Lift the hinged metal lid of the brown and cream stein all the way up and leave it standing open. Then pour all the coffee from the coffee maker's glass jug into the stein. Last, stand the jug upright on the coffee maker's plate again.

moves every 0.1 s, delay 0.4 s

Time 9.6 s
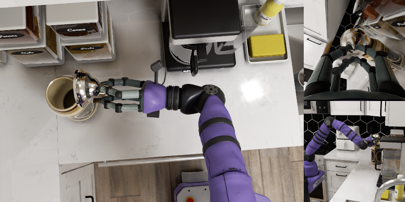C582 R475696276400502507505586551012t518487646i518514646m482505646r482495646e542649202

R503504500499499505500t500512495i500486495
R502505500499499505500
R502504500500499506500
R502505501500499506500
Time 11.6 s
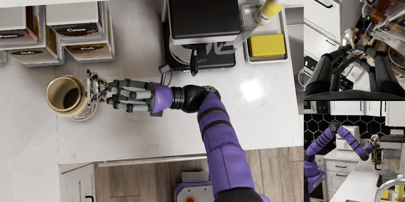C582 R478701276403476502480584550012t519486647i518514646m482505646r482495646e544659214

Ri500487495m500487493r500513493
Rt500506498i500494498m500495497r500505497
Rt500499500i500500501m500502500r500498500
Ri500501500m500503500r500497500
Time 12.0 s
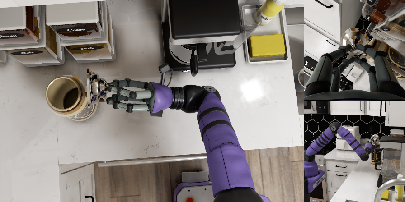C582 R478701276403476502480584550012t519486647i518514646m482505646r482495646e544659214

Rt500499499i500501499m500504500r500496500
Rt500498499i500502499
Rt500497500i500503500m500503500r500497500
Rt500491500i500509500m500513501r500487501
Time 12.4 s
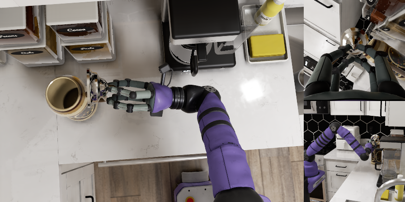C582 R478701276403476502480584550015t519484647i518515647m482508646r482492646e544659214

Rt500487500i500514500m500518501r500482501
Ri500512500m500517501r500483501
Rt500496500i500506500
hold
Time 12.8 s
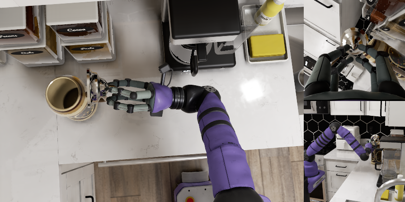C582 R478701276403476502480585550023t519480647i518519646m482513646r482487646e544659214

Rm500501500r500499500
hold
hold
R503501500501502500500
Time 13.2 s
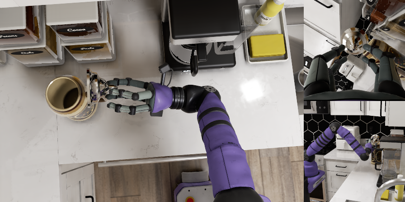C582 R478701276403476502480584550043t519470646i518529646m482529647r482471647e544659214

R507503499503504499500
R510504499505506499500
R511503499505507499500
R512503500506507499500
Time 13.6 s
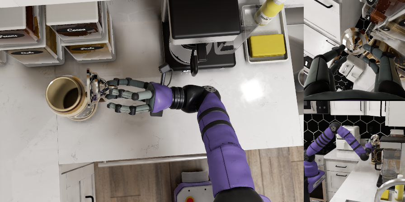C582 R479701276403476503481584550043t519471647i518529646m482529647r482471647e544659214

R512503499506507499500
R512503499506507499500
R513503499506507498500
R514504499506507498500
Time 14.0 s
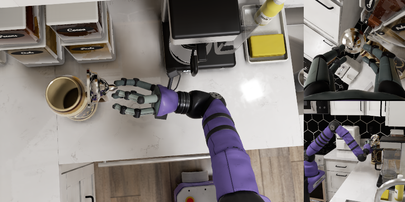C582 R484703276403477512489579560043t519471647i518529646m482529647r482471647e545657212

R515505499506507498500
R519506499507508497500
R525508499509509497500
R533511499511511496500
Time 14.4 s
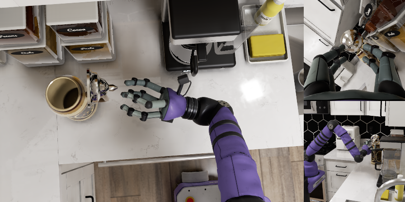C582 R489704276404478519496575567043t519471647i518529646m482529647r482471647e547655210

R541515500512512494500
R546517501512511492500
R548519502512510492500
R548521504511510491500
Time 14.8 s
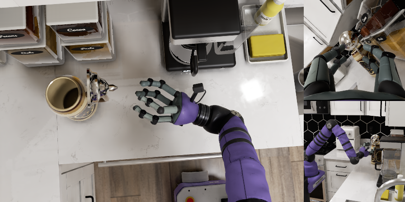C582 R500708276407479530510565576043t519471647i518529646m482529647r482471647e550653209

R547523506511509491500e523511511
R546525510511507490500e527515513
R544526515511506489500e526517514
R538526518511505487500e526517512
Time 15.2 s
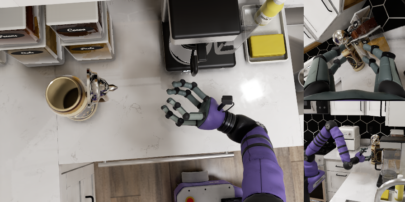C582 R521716277411484542531548582043t519471647i518529646m482529647r482471647e556656212

R532525519511504486500e521517511
R523520517510503486500
R511513514509502486500
R502507509508501488500
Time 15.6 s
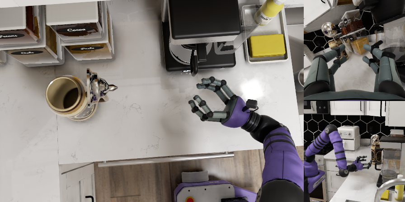C582 R540728283413492549545527585043t519471647i518529646m482529647r482471647e568663217

R499503505506501492500
R499501503503501496500
R500499501501500498500
R500499500
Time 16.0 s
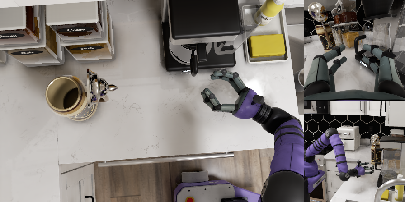C582 R546735289414502550550504586043t519471647i518529646m482529647r482471647e570666220

hold
Rm500499500r500501500
R495500503t500505500i500496500m500495500r500505500
R488500508500499500500
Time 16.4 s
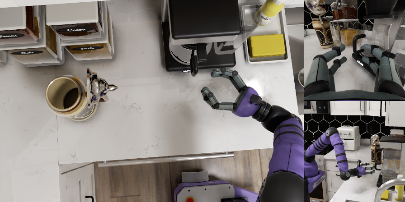C582 R546735290414504551551500586043t519471647i518529646m482529647r482471647e569666220

R483501511t500505500i500496500m500495500r500505500
R483501511500499500500t500503500i500496500m500496500r500504500
R486500509t500504499i500495499m500494498r500506498
R487500507t500511497i500485496m500484495r500516495
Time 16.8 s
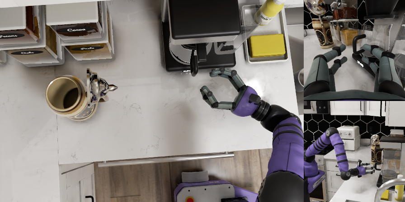C582 R543735292413504550550500587035t519475646i518526646m482525647r482475647e568666220

R491500505t500501500i500498500m500498500r500502500
R496499502t500497502i500503502m500505502r500495502
Rt500494502
Ri500503501
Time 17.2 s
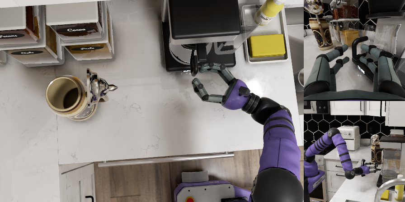C582 R537736296413504549549500587023t519481645i518520645m482518645r482482645e565667221

R500500500t500501500i500499500m500499500r500501500
Rt500506500i500494500m500495500r500505500
R499501501
Rt500506500i500494500m500495500r500505500
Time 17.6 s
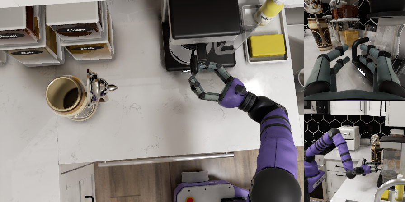C582 R536735296413504549549500587028t519478647i518522647m482522647r482478647e564667222

R499500500t500506500i500494500m500495500r500505500
Rt500506500i500494500m500495500r500505500
Rt500506500i500494500m500495500r500505500
Rt500500499i500499499m500499500r500505500
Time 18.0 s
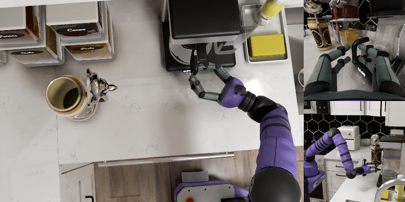C582 R536736297413504549549500587017t519484647i518516647m482517647r482483647e564668222

Rt500509496i500488495m500490496r500510496
Rt500520490i500473486m500474487r500525487
Rt500528484i500461475m500462476r500536476
Rt500529483i500459473m500461474r500538475
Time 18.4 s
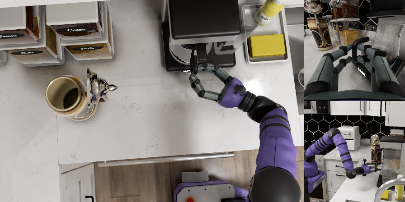C582 R536736297413504549549500587011t519487648i518514648m482514647r482487647e564667222

Ri500460473r500537475
hold
Rm500462475
hold
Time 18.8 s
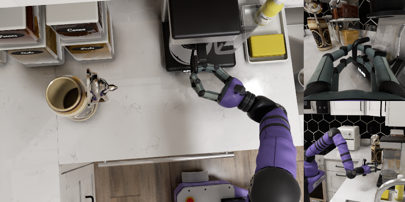C582 R536736297413504549549500587007t519489646i518512647m482512646r482489646e564667222

hold
R500498500502500500500
R500497500503500500500
R500495500504500501500
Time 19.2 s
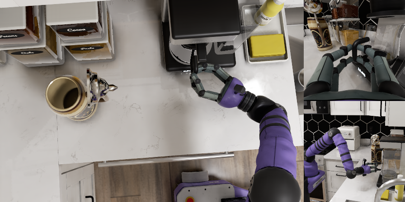C582 R536736297413504549549500587007t519489646i518512647m482512646r482489646e564667222

R500494500505500501500
R501495500505500500500
R501495499505500500500
R500496499505500501500t499526484m500464477
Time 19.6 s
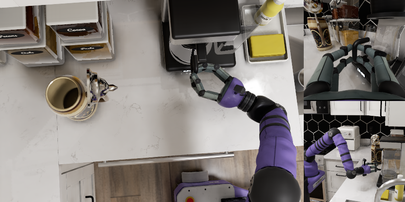C582 R536735297413502550550497587007t519490646i518513647m482511646r482488646e564668222

R500497500
R500498500502500500500
hold
R500499498
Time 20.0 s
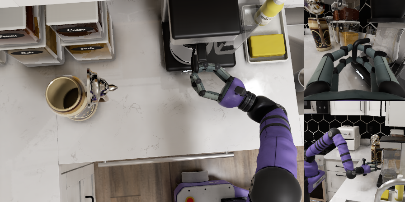C582 R536734297413500550550493587007t519490646i518513647m482511645r482488646e564668222

R500499490502497501500
R499498481502494501500
R499497474503492500500
R498497471503491500500
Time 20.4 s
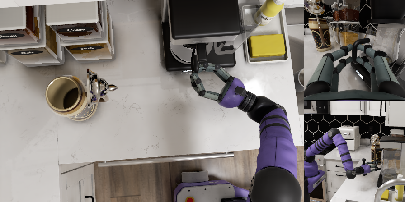C582 R536734296413500550550493587007t519490646i518513647m482511645r482488646e564668222

R497498469502491500500
R496499468502491501500
R494498464502489501500e510495494
R492498459502487500500e517492490
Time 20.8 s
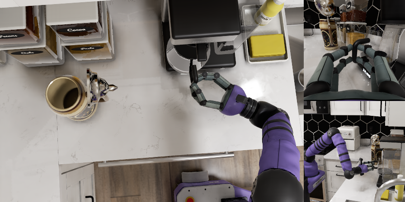C582 R535733286408500540540493591007t519490646i518513647m482511645r482488646e565666220

R488496455502485500500e514491489
R483494454502484501500e503491491
R478491456502484501500e494489491
R475486458502485501500
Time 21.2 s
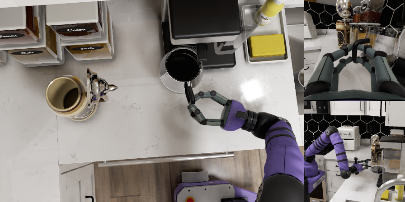C582 R532733270403500525525493597007t519490646i518513647m482511645r482488646e569663217

R473481461500486500500
R470477464499487499500
R467473469497489497500
R466470473495491496500i500459472m500465478
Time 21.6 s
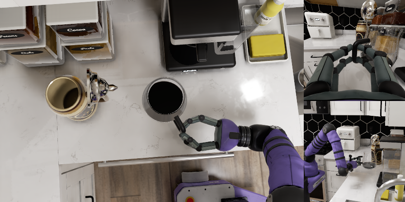C582 R523730250400500503503493600007t519490646i518513647m482511645r482487646e567657212

R465468477494493495500
R465467482493494494500
R463467486492496492500
R461467489491498492500
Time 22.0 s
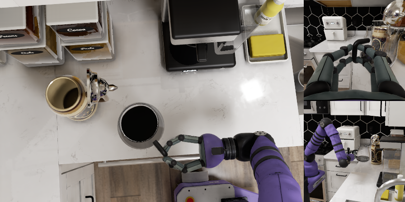C582 R509719236401505487487501599007t519490646i518513647m482511645r482488646e559646199

R460467492491500492500
R459468496490502491500
R457470499490504491500
R457471502490505491500
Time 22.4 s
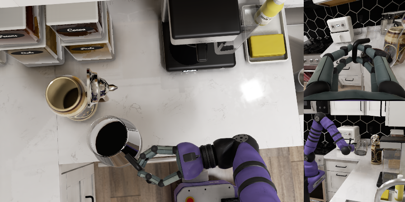C582 R493705229404516479482517597007t519490646i518513647m482511645r482488646e552637182

R457473506489507491500
R458476509489509492500
R459478509490511493500
R461480510491513494500
